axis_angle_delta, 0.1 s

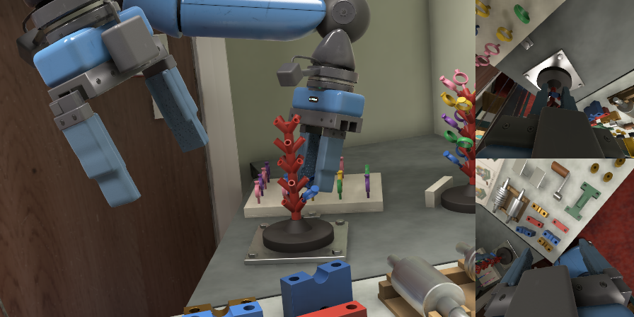R 433 -205 213, 34 1 -94, -46 -87 -18, 94. L 572 144 82, -26 -20 -95, 62 -79 0, 28. Base. Camera 548 -781 350, -8 97 -24, 99 5 -11

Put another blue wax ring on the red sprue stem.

right position: 0.0 0.0 0.0
left position: 0.2 0.1 0.2
base: 0.0 0.0 0.0
